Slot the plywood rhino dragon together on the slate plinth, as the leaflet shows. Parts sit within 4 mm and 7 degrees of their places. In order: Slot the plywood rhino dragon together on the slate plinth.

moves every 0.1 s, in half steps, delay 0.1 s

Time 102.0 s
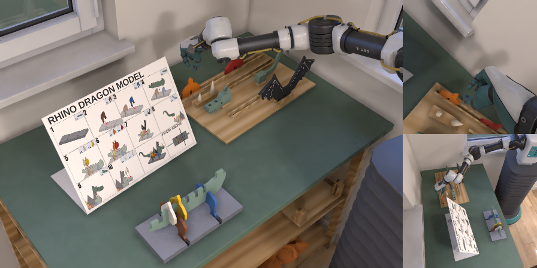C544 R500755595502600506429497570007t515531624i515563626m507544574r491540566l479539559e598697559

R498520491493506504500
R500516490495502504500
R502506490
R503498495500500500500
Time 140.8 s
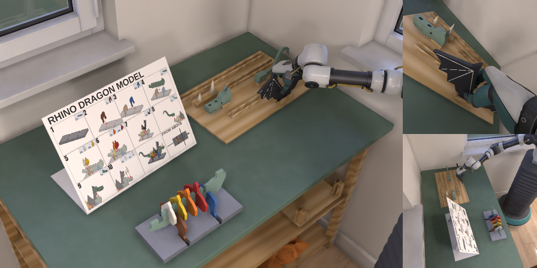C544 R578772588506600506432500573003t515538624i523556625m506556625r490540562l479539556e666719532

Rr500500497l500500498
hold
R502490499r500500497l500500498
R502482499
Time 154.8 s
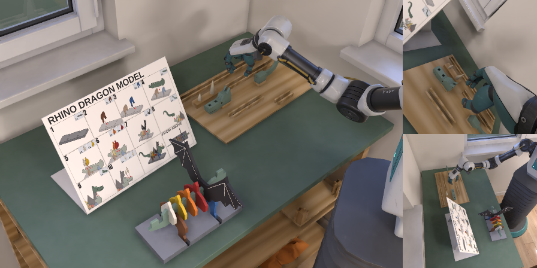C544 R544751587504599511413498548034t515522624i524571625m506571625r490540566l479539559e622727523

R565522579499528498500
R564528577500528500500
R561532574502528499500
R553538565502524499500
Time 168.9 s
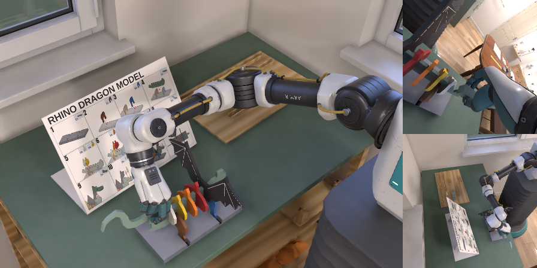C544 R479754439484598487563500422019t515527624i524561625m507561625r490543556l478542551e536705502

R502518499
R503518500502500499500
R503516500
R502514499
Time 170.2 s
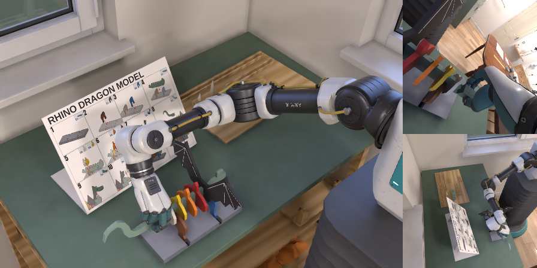C544 R479762439485598488563500423019t515527624i524561625m506561625r490543556l478542551e538711499

Rt500497500i500504500m500504500
Rt500495500i500508500m500507500r500499501l500500501
Rm500507500r500498503l500499503
Rt501500500r500496505l501497504
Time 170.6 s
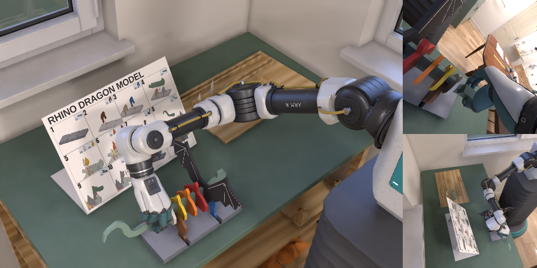C544 R479762439485598488563500423030t514522625i524568625m506567625r490543556l478541551e538711499

Ri499501500r500498506l501499504
R503494500l501500502
R503490500t500501500l500500502
R502482499r500500502
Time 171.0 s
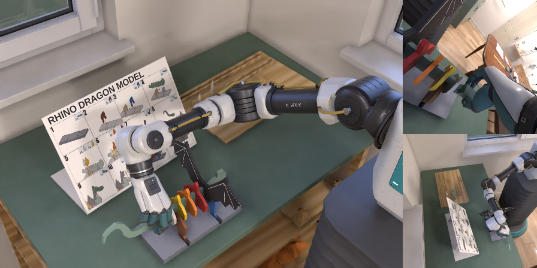C544 R479762439485598488563500423032t515523624i524570626m506570625r490540562l478540555e538711499

R502470499r500500502l500500502
R501458502503502500500r500500502
R495448512509510498500r500500502l501500502
R488442520515518496500t500499500i500501500m500501500
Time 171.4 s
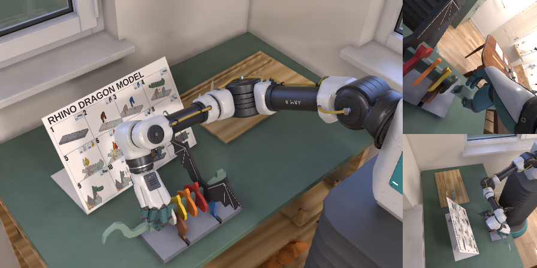C544 R479755440485598490562502422031t515524625i523570626m506570625r490540565l478540558e536705502

R484442528522524495500
R484448531525528495500i500501500l500500501
R484452531523530497500
R484454531523532497500
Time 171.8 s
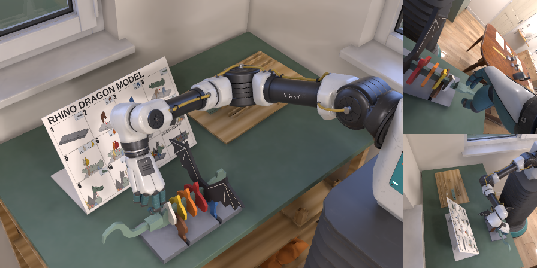C544 R475745446488599507548512413033t515523625i524571626m506571625r490540566l479539559e534699503

R486456530522532498500
R487458529520532499500
R489460527520532499500
R492462528518534500500
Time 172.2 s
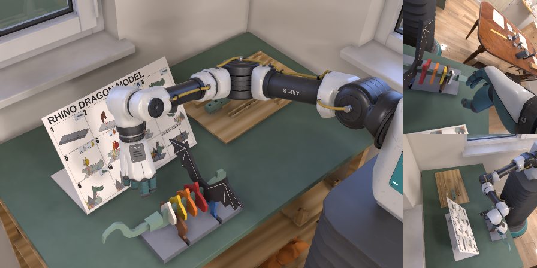C544 R472736453494597524527525407033t515523625i524571626m506571625r490540566l479539559e533695504

R492462528517534502500
R493462526517532502500
R495464522515530503500
R497468518514528504500
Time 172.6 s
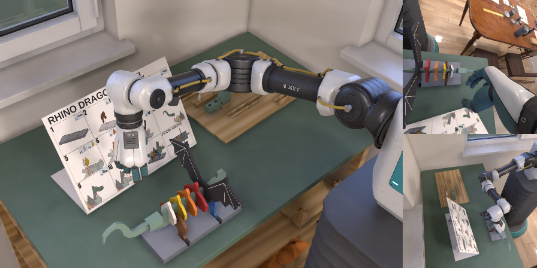C544 R471730459500594535507535407033t515523625i524571626m506571625r490540566l479539559e532691505

R497472515511524504500
R499476511507518502500
R501480507504512502500
R501486504
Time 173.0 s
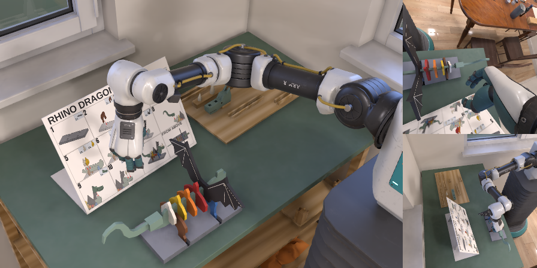C544 R470724463505590542489543410033t515523625i524571626m506571625r490540566l479539559e532687507

R503492500501502502500
hold
hold
hold
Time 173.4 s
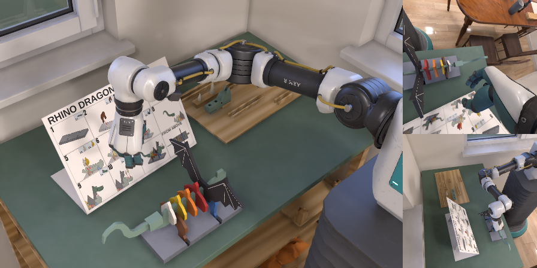C544 R470723463505590543487543411033t515523625i524571626m506571625r490540566l479539559e533685507

B498500495
B494498483
B489497468
B485496455
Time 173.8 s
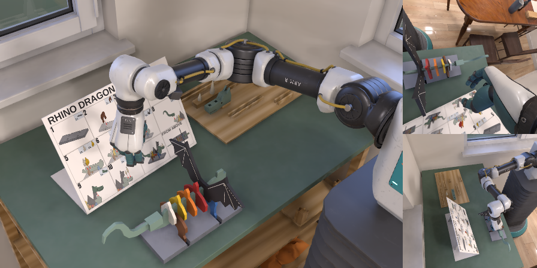C544 R471723467506590543485544411033t515523625i524571626m506571625r490540566l479539559e535686510

B481495444
B477494434
B475494429
B475494428
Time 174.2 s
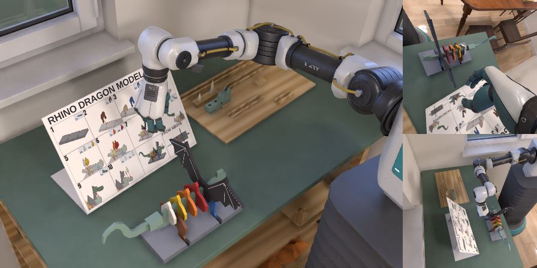C544 R488723504514590541469543416033t515523625i524571626m506571625r490540566l479539559e563685536

B476495430
B478495434
B481495444
B485496454
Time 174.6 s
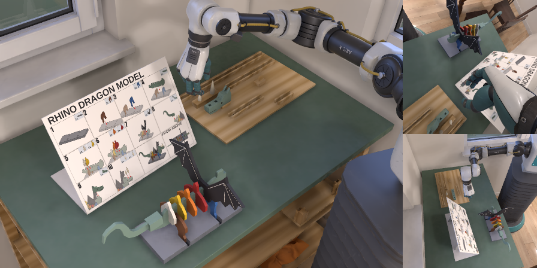C544 R516722538521590537452543424033t515523625i524571626m506571625r490540566l479539559e593685554

B489497468
B494499482
hold
hold
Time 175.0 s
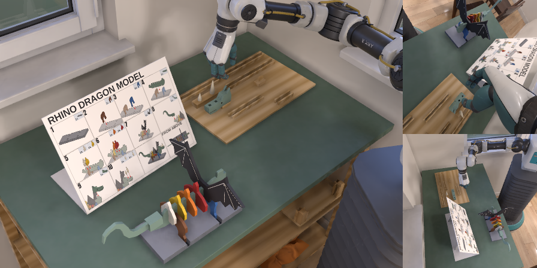C544 R528723550524590535446543428033t515523625i524571626m506571625r490540566l479539559e604686558

hold
hold
hold
hold
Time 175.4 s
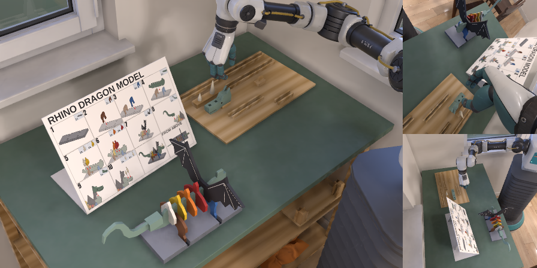C544 R527723550525590536446543428033t515523625i524571626m506571625r490540566l479539559e604685558

hold
hold
hold
R498502501501504502500
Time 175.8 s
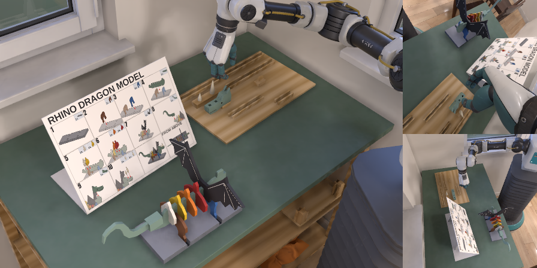C544 R528723550525590535446543428033t515523625i524571626m506571625r490540566l479539559e604685558

R497508505503508500500
R495514512506516501500
R493520516507522502500
R491522523510528502500
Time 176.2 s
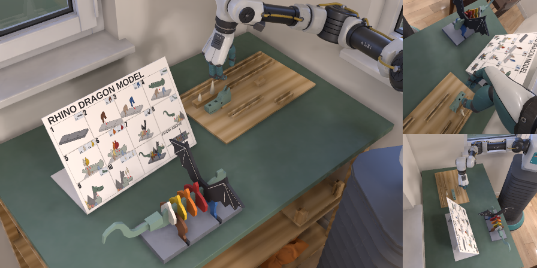C544 R527725551526590536441544432033t515523625i524571626m506571625r490540566l479539559e603688557

R490524526511534504500
R490526526512536505500
R490524529514536504500
R492524528512536505500
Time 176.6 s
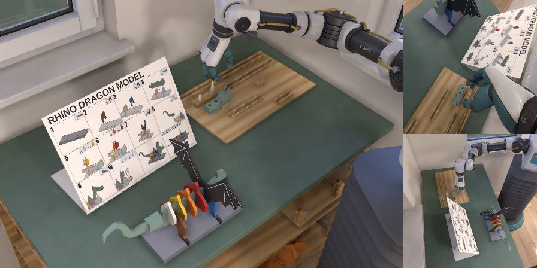C544 R524731558533587535425547454033t515523625i524571626m506571625r490540566l479539559e603694555

R494524528512536505500
R497524528514538507500
R498524525514538507500
R499524524514536507500
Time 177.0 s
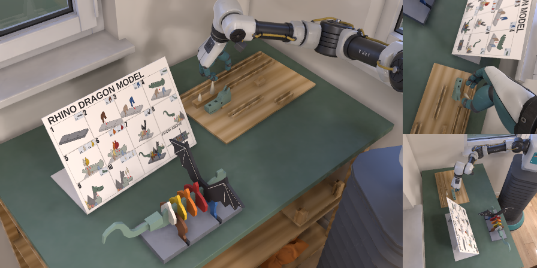C544 R523736563538586533415547476033t515523625i524571626m506571625r490540566l479539559e603698554

R499524524515534509500
R502524524516534507500
R503524523516534507500
R505524522516536510500
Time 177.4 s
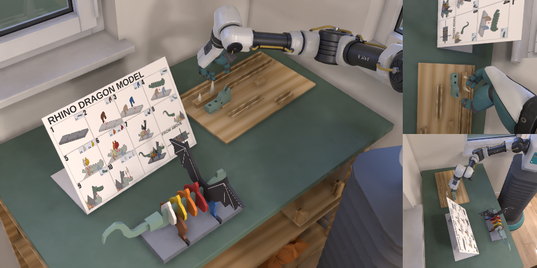C544 R523742569542585531410543504033t515523625i524571626m506571625r490540566l479539559e603704552

R505524522516534510500
R508526522517534512500
R508526519517532512500
R511528517519532513500
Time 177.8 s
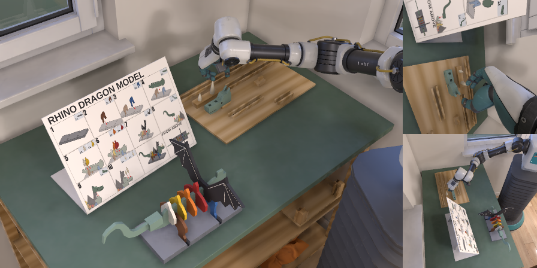C544 R524747574544585530412535531033t515523625i524571626m506571625r490540566l479539559e603710549

R511530514519532513500
R511530514519530513500
R512530511520528515500
R513532510521526513500
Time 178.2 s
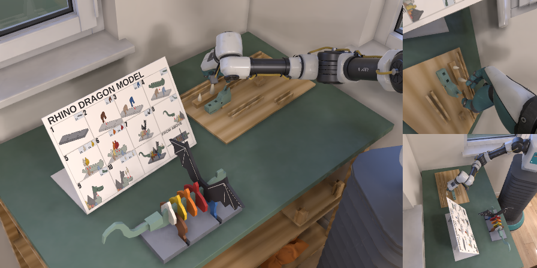C544 R526755578542585531420519557033t515523625i524571626m506571625r490540566l479539560e605719544

R514532507520524512500
R511530504517520512500
R508526504513514510500
R506520501508508506500
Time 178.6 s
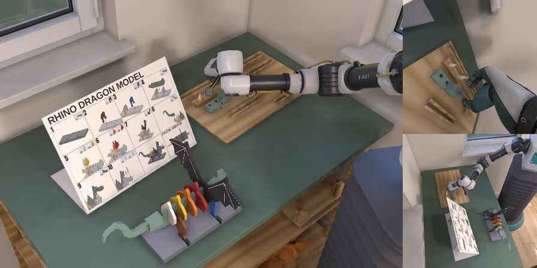C544 R528761580540585535429505570033t515523625i524571626m506571625r490540566l479539560e606724539

R504514499505506503500
R503506497
hold
hold
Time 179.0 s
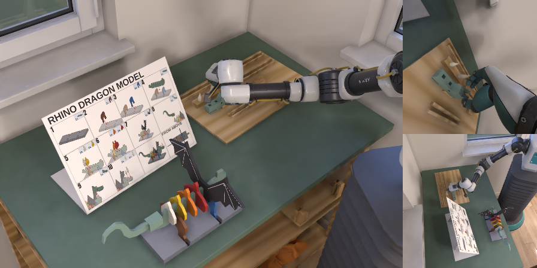C544 R528765580539584537432500573033t515523625i524571626m506571625r490540566l479539560e607727537

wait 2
R500504500
R500512500498500501500
R502524499
R502532499
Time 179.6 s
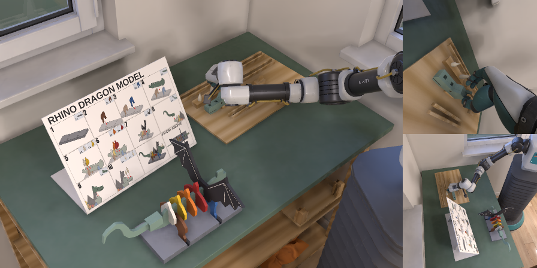C544 R528768580539585536432500573033t515523625i524571626m506571625r490540566l479539560e607728536

R500532497
R500526497
R502518499
R503510497
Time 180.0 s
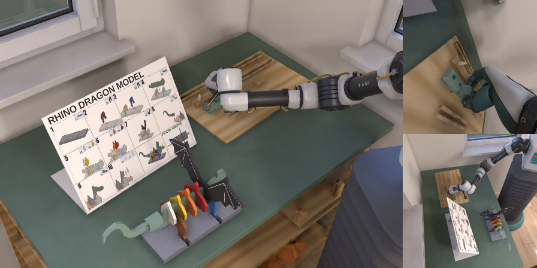C544 R528774580539585536432500573033t515523625i524571626m506571625r490540566l479539560e606731533

R502502499
hold
hold
Rt500506500i500495500m500495500
hold
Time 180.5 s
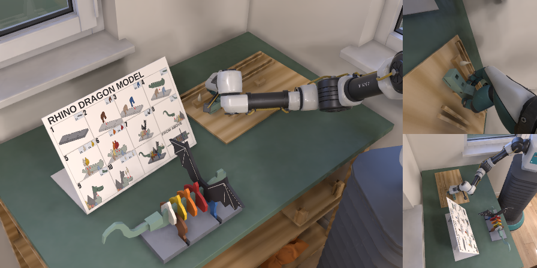C544 R528775580539585536432500573033t515523625i524571626m506571625r490540566l479539560e606731532

Rt500505500i500494500m500495500
Rt500500499i500494500m500495500
Ri500494500m500495500
Ri500494500m500495500
